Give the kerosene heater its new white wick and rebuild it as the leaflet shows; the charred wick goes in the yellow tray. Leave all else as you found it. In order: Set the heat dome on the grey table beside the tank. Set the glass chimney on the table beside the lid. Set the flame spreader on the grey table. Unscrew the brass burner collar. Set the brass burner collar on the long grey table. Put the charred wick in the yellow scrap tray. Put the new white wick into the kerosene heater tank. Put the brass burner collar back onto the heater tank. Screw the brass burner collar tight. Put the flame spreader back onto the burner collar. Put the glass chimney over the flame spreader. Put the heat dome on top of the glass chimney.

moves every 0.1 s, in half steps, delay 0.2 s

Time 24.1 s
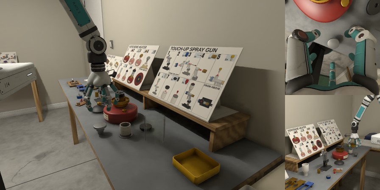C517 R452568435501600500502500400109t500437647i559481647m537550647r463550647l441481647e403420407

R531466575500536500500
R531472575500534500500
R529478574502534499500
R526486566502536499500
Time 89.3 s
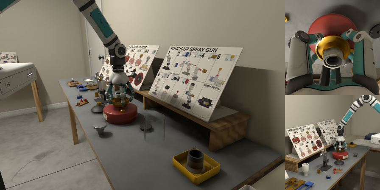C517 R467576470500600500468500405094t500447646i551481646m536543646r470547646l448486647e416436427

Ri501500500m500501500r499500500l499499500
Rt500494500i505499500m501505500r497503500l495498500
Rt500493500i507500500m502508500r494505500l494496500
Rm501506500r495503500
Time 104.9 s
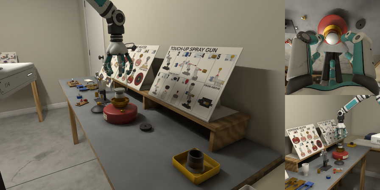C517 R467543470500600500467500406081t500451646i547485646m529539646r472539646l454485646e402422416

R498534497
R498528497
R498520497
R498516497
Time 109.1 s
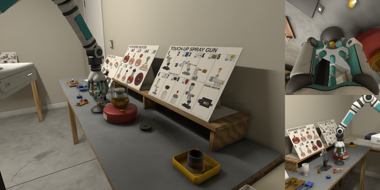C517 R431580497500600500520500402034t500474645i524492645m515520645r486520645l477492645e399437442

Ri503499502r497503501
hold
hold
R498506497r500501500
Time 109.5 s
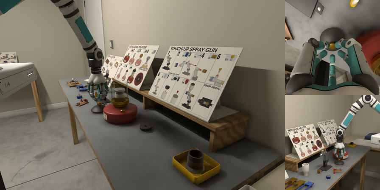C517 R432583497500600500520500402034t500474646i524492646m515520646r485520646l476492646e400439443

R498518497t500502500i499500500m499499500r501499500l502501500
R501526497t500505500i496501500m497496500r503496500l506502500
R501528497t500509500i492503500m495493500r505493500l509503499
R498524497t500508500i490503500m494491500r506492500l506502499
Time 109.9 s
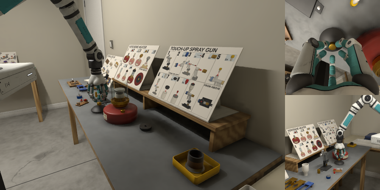C517 R432585496500600500520500402036t500475647i525492646m515521647r484521646l475492647e401441445

R498516497i495502500m497495500r503496500l506502500
Rt500499500i495502500r501500500l501500500
R498502497t500504498i496501498m496495497r504495497l505502498
Rt500510495i489504494m492490493r508489493l511504493
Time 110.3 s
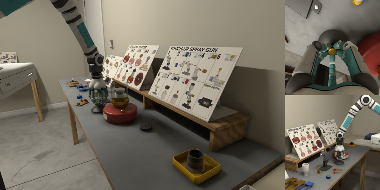C517 R432590496500600500520500402022t500481647i518494647m511515648r488516647l481494647e402443446

Rt500515492i483506489m488485488r511484489l517506489
Ri483506489m488485488l518506489
Rm488485489l517505490
R498496497i484505490r511485490
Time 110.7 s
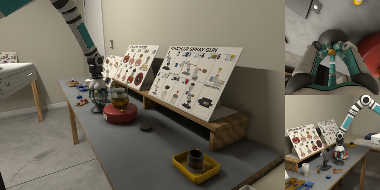C517 R432591496500600500520500402020t500483646i516495646m510514646r489515646l483495646e402443447

R499480498m489485490
R499460498
R501434497
R504412495
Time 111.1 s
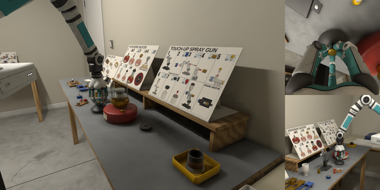C517 R432588496500600500520500402020t500483646i516495646m510514646r489515646l483494646e402443446

R508398493
R512392488
R518392484
R524394478
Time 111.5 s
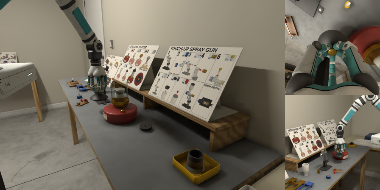C517 R433569495500600500520500402020t500483646i516495646m511514647r489515646l483494646e397432438

R534400472
R545406466
R556416457
R565428449
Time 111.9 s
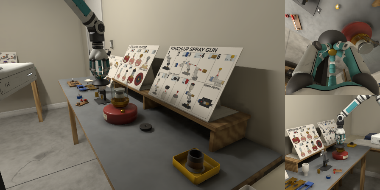C517 R441544489500600500520500402020t500483646i516495646m511514646r489515646l483494646e392421422

R572442445
R573456444
R567474448
R555490455
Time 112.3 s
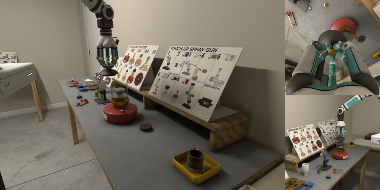C517 R455532479500600500520500402020t500483646i516495646m511514646r489515646l483494646e393418416

R539510467
R524524478
R513528487
R503524493
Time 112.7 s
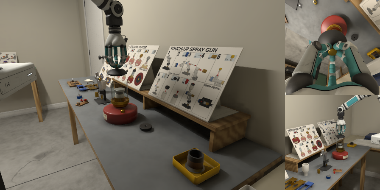C517 R466533470500600500520500402020t500483646i516495646m511514646r489515646l483494646e398419413

R498514497
R498506497
hold
hold
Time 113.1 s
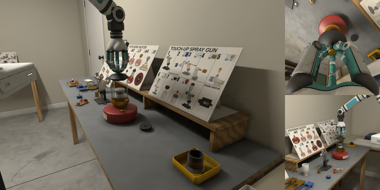C517 R467537470500600500520500402020t500483646i516495646m511514646r489515646l483494646e400420414

hold
R499502498
R499510498
R499514498
R499514498
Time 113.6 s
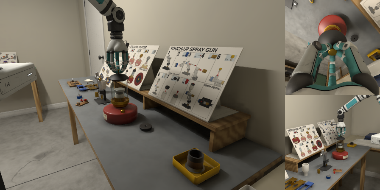C517 R467538470500600500520500402020t500483646i516495646m511514646r489515646l483494646e401421415

R499512498
R498510497
R498504497
hold
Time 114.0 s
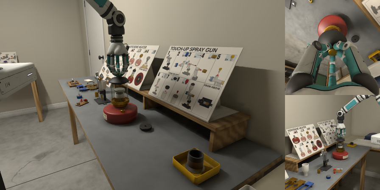C517 R467541470500600500520500402020t500483646i516495646m511514646r489515646l483494646e402422416

hold
Rt500507496i491502495m494492495r505492495l509503495
Rt500499500i499500500m500499500r500499500l501500500
Ri501500500m500501500r500501500l499500500
Rm500501500r500501500
Rt500500499i501500499m500501499l499500499
Rt500499500m501501500r499501500
Rt500495500i505498500m503504500r497504500l496498500
Rt500493500i506498500m504505500r496505499l494498500
Rt500495500m503504500r497503500l495498501
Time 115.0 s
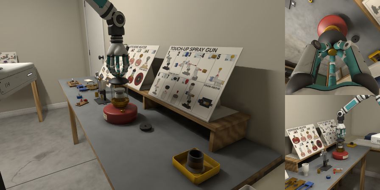C517 R467542470500600500520500402024t500480646i519494646m512516647r488517647l480494646e402422416

R499494498t500499500i502499501m501501500r500501500l499500501
R499480498t500498500i503499500m502502500r499502500l497499500
R498462497t500494500i506498500m504505500r497505500l494498500
R495442496t500491500i509497500m505508500r494508500l491497500
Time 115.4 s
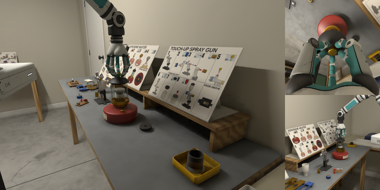C517 R467542470500600500520500402035t500474647i524492646m515520647r485521647l475492647e402422416

R491428494t500489500i511497500m506509500r493509500l489497500
R480428486t500489500i511496500m507510500r493510500l489496500
R468438478t500489500i511496500m507510500r493510500l489496500
R451454469t500489500i511496500m507510500r493510500l489496500
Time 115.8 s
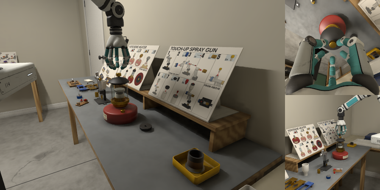C517 R467530470500600500520500402051t500466647i532490646m520527647r480527646l468489647e397418412

R438466460t500489500i511496500m507509500r493509500l489497500
R436474460t500489500i512496500m507509500r493509500l489497500
R439482462t500489500i512496500m507510500r493509500l488496500
R455488471t500489500i512497500m507510500r493510500l488496500
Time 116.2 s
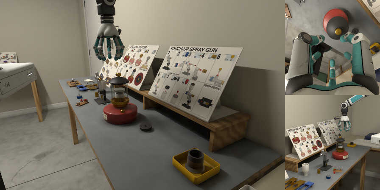C517 R457520463500600500520500402080t500452647i545485646m528539647r472539646l455485647e386412404

R470492481t500489500i511497500m507510500r493510500l488496500
R484496489t500491500i509497500m506508500r494508500l491497500
Rt500494500
R501498497
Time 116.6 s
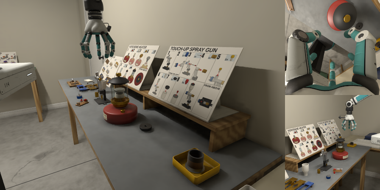C517 R446517458501600500520500402108t500438647i559481647m536550647r464550647l441481647e377410396

hold
hold
hold
hold
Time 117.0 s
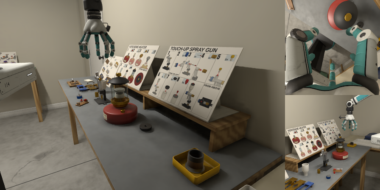C517 R446517457500600500520500402119t500432647i564479647m540555647r460554647l436479647e377410396

hold
hold
hold
hold
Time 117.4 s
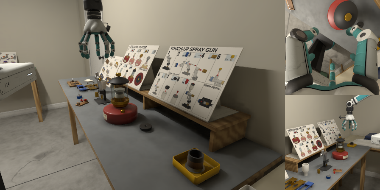C517 R446517457500600500520500402119t500432647i564479647m540555647r460555647l436479647e377410396

hold
hold
hold
hold
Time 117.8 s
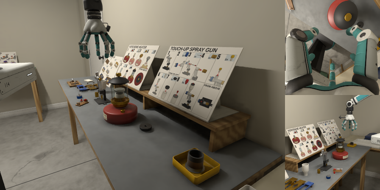C517 R446517457500600500520500402119t500432647i564479647m540555647r460555647l436479647e377410396

done
